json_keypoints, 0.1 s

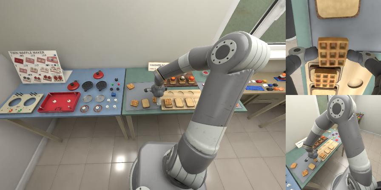R 523 68 61, 2 0 -100, 99 12 2, 50, tips 0 -39 162, 30 104 172, 0 34 161, -30 104 171. Base. Camera 15 160 778, 61 2 -79, 4 -100 0
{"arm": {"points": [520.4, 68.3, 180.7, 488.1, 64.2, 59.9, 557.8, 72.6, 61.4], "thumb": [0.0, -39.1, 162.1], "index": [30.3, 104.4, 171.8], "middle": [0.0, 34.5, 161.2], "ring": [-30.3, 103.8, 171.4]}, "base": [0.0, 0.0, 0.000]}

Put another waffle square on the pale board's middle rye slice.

{"arm": {"points": [521.9, 25.8, 199.2, 496.0, 22.8, 78.9, 551.0, 28.6, 79.6], "thumb": [0.0, -36.6, 162.0], "index": [30.3, 103.9, 172.1], "middle": [0.0, 30.9, 160.3], "ring": [-30.3, 104.1, 171.4]}}
